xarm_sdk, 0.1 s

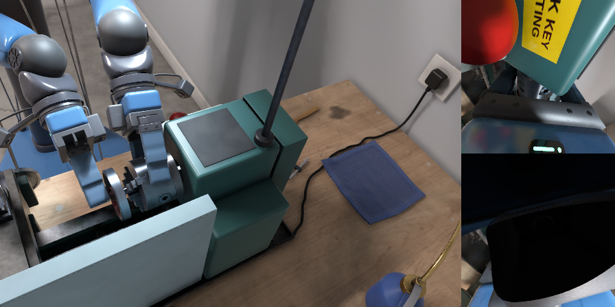R 744 -7 199, 90 3 -43, 43 -1 90, 9. L 744 77 199, 82 -14 -56, 57 0 82, 81. Camera 1053 -46 682, -48 41 -78, 50 85 14
right.set_servo_cartesian([744.1, -7.4, 198.7, 115.6, -1.1, 91.6])
right.set_gripper_position(83)
left.set_servo_cartesian([744.2, 77.2, 199.2, 124.3, 4.8, 83.3])
left.set_gripper_position(735)

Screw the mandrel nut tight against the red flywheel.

right.set_servo_cartesian([747.3, -8.4, 199.2, 132.5, -3.1, 93.0])
right.set_gripper_position(1)
left.set_servo_cartesian([744.5, 77.2, 198.7, 124.4, 4.4, 83.1])
left.set_gripper_position(649)
